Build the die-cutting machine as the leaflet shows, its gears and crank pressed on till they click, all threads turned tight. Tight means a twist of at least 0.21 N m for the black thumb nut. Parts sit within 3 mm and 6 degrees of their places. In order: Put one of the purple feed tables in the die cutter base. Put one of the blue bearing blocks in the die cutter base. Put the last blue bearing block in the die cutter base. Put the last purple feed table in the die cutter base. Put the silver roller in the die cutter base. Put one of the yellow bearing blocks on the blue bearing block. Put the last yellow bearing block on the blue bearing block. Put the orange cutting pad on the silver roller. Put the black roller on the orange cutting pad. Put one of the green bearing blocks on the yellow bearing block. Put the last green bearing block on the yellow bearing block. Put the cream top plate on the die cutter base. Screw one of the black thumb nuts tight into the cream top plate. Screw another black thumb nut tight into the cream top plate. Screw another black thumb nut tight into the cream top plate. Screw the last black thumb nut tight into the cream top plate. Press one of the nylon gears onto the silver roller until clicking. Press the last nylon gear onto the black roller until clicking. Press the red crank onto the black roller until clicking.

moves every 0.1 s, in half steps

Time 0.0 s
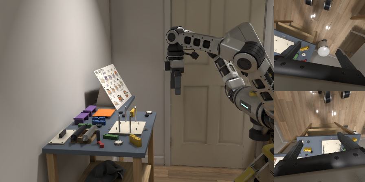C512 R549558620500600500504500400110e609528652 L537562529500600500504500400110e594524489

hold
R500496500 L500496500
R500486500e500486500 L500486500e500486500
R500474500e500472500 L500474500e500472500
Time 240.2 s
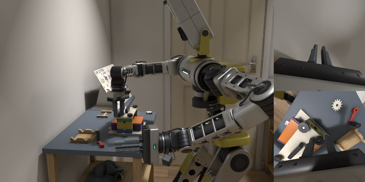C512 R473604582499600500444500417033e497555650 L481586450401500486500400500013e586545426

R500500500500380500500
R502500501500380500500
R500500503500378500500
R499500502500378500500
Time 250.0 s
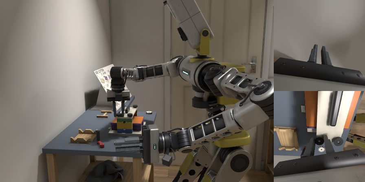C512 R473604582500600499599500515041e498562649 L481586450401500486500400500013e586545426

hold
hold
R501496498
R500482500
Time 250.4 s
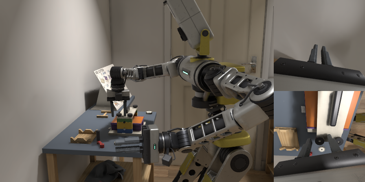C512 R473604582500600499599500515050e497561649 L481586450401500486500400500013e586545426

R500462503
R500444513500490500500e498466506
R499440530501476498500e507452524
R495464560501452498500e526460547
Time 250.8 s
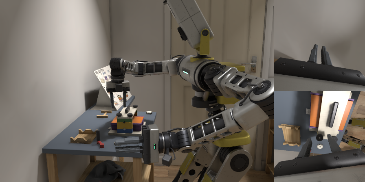C512 R472592587500600499596500527050e498555651 L481586450401500486500400500013e586545426

R493498587500432500500
R493518600500422500500
R493524603500418500500
R492526602500418500500
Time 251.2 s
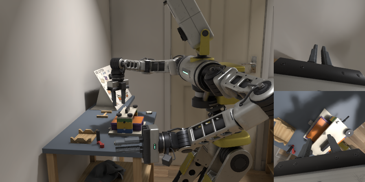C512 R471596608501600499566500575050e509553665 L481586450401500486500400500013e586545426

R492528602502418501500
R493528600502418501500
R493528600500418500500
R492526602500418500500
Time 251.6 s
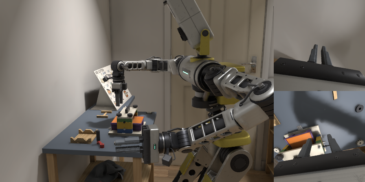C512 R470602629501600500512500599050e523552675 L481586450401500486500400500013e586545426

R492528602502418501500
R493528600502418501500
R493526600500418500500
R492526602500418500500
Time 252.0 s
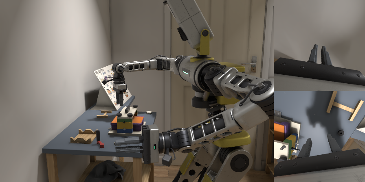C512 R469607649501600500461500592050e533550680 L481586450401500486500400500013e586545426

R492526602500420500500
R494530599500420500500
R493532590500426503500
R496536561500450503500
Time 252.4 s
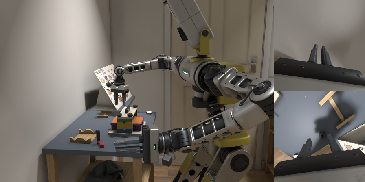C512 R467614671500600500415500552050e538549681 L481586450401500486500400500013e586545426

R499538530500474500500
R498526509
R499510502502496501500
hold
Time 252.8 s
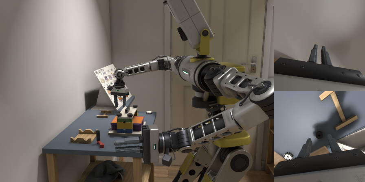C512 R467619674500600500411500545050e538550681 L481586450401500486500400500013e586545426

hold
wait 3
R498498499
hold
hold
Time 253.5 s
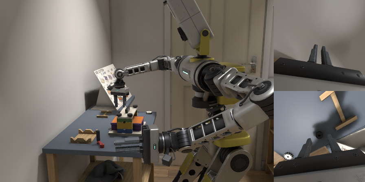C512 R467619673500600500411500546050e538550681 L481586450401500486500400500013e586545426

hold
R500516500
R500530500
R502536501
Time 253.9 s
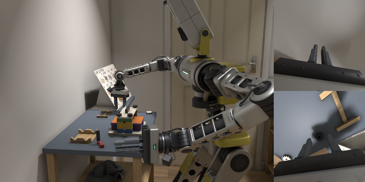C512 R467623673500600500411500546050e537551681 L481586450401500486500400500013e586545426

R502534501
R500528500
R500520500
R500512500
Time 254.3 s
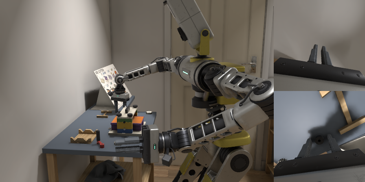C512 R467628673500600500411500546050e536552680 L481586450401500486500400500013e586545426

hold
hold
hold
R500498500500500500460
R500498500500500500460
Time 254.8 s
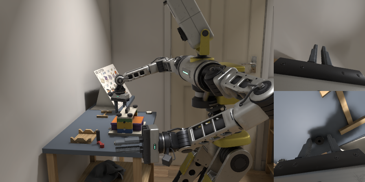C512 R467628673500600500411500546035e536552680 L481586450401500486500400500013e586545426

R500500500500500500465
hold
R500488500
R500468500
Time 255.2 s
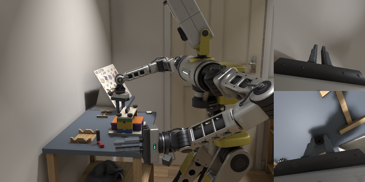C512 R467626673500600500411500546027e536552680 L481586450401500486500400500013e586545426

R500440497500496500500
R501418493500490500500
R505406481500476500500
R509406466500456497500
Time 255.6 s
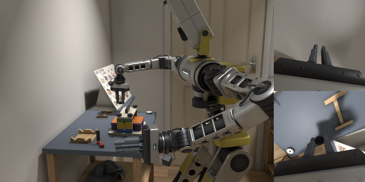C512 R468609670499600500406499533027e539549681 L481586450401500486500400500013e586545426

R512420453500438497500
R513442443498426499500
R514464439500418500500
R514482436500416500500
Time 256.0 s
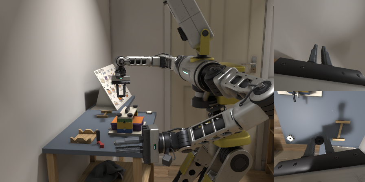C512 R470597658500600500402500478027e539548681 L481586450401500486500400500013e586545426

R514494436500416500500
R514500436498416499500
R515502437498416499500
R515504437500416500500e481502495
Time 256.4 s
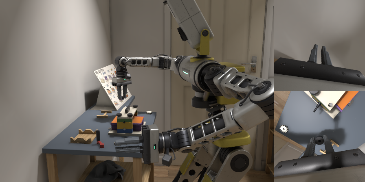C512 R473597645500600500434500425027e536549681 L481586450401500486500400500013e586545426

R515506437500416500500e479500494
R515504435500416500500
R515504437500416500500
R515504437500416500500
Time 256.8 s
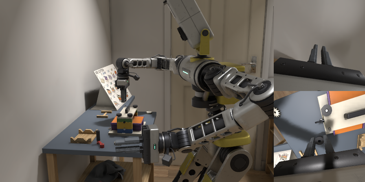C512 R476598631500600500491500400027e531550679 L481586450401500486500400500013e586545426

R513504443498424499500
R510504454498440499500
R507502469500462500500
R503500487500482500500
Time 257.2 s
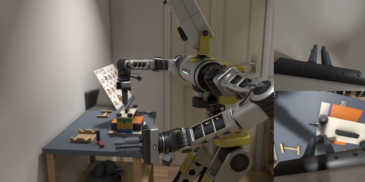C512 R478599622500600500529500404027e526552676 L481586450401500486500400500013e586545426

R501500498
hold
hold
hold
R500502500500480500500
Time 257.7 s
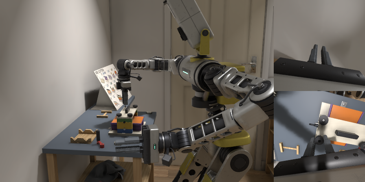C512 R478599623500600500530500404027e526552676 L481586450401500486500400500013e586545426

R500504500500458500500
R500506500500448500500
R502508501502452501500
R502514501502470501500
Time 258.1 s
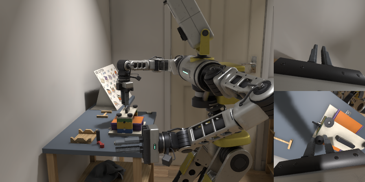C512 R478600623500600500559500419027e526552676 L481586450401500486500400500013e586545426

R502520501500496500500
R500514500500548500500
R500506500500596500500
R502504501500618500500
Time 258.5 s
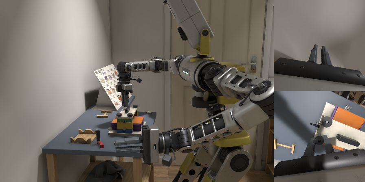C512 R478602623500600500533500406027e526553676 L481586450401500486500400500013e586545426

R502504501500624500500e500496500
R502504501500624500500
R500504500500624500500
R500504500500624500500
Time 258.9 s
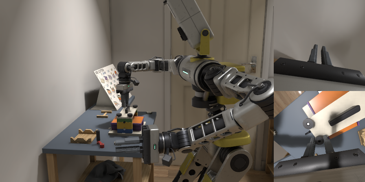C512 R478603622500600500447500415027e526552676 L481586450401500486500400500013e586545426

R500504500498624499500
R500504500498624499500
R500504500500624500500
R500504500500624500500e502498501
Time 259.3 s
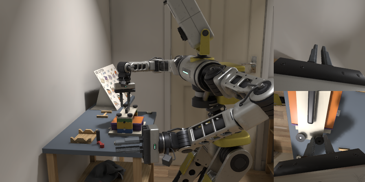C512 R478603622500600500401500489027e526553676 L481586450401500486500400500013e586545426

R500504500500624500500
R500504500500624500500
R500504500500624500500
R500504500500624500500
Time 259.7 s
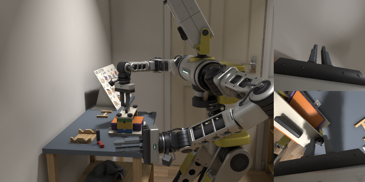C512 R478603622500600500429500571027e526553676 L481586450401500486500400500013e585544426

R500504500500624500500
R500504500500624500500e500498500
R500504500500624500500
R502504501500624500500
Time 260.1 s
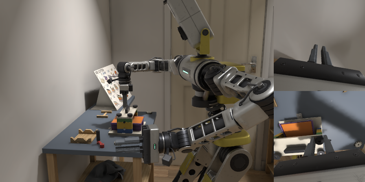C512 R478603622500600500500500600027e526553676 L481586450401500486500400500013e585544426

R502504501500624500500
R502504501500624500500
R502504501500624500500
R502504501500624500500e500498500
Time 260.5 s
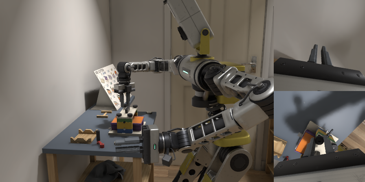C512 R478603623500600500585500553027e526554676 L481586450401500486500400500013e585544426

R502504501500624500500
R502504501500624500500
R502504501500614500500
R502504501500574500500
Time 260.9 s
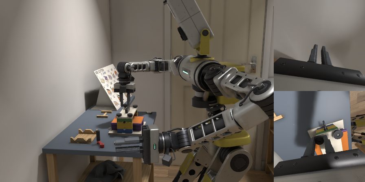C512 R478603623500600500598500478027e526554676 L481586450401500486500400500013e586545426

hold
hold
hold
R502504501500452500510
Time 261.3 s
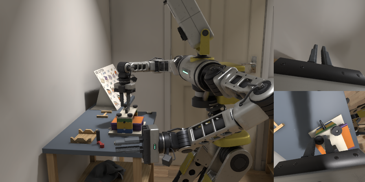C512 R478603623500600500591500458027e526554676 L481586450401500486500400500013e586545426

R502504501500402500506
R499502502500380500500e498496499
R497498500500378500500
R498498499500378500500
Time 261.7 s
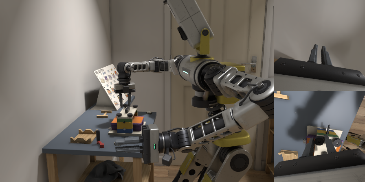C512 R478603623500600500594500535033e526553676 L481586450401500486500400500013e585544426

R500500500500378500500
R500500500499378502500
R500500500499378502500
R500500500500378500500e500492503
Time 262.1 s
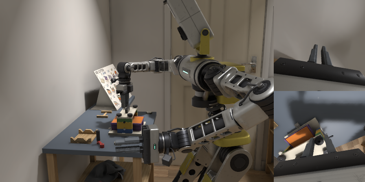C512 R478603623500600500531500595033e527553676 L481586450401500486500400500013e585544426

R500500500500378500500
R498498499500380500500
R501500498500378500500
R501500498500378500500
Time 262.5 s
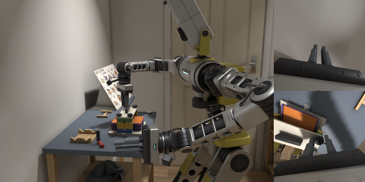C512 R478603623500600500445500583033e526553676 L481586450401500486500400500013e586545426

R500500500500378500500
R500500500500378500500
R500500500500378500500
R500500500500378500500
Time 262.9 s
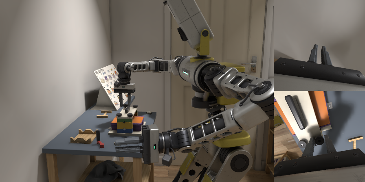C512 R478603623500600500400500509033e526553676 L481586450401500486500400500013e586545426

R500500500500378500500
R500500500500378500500e502496501
R502500501500380500500
R502500501500380500500
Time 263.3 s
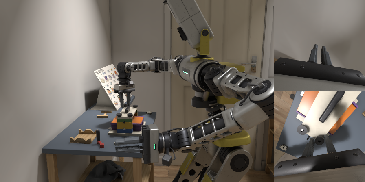C512 R478603623500600500431500428033e526553676 L481586450401500486500400500013e586545426

R500500500500378500500
R500500500500378500500
R500500500500378500500
R500500500500378500500
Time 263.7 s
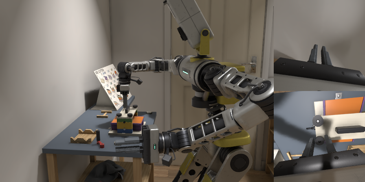C512 R479603623500600500502500400033e527553676 L481586450401500486500400500013e586545426

R500500500500386500500e497494497
R500500500500428500500
R500500500500474500500
hold
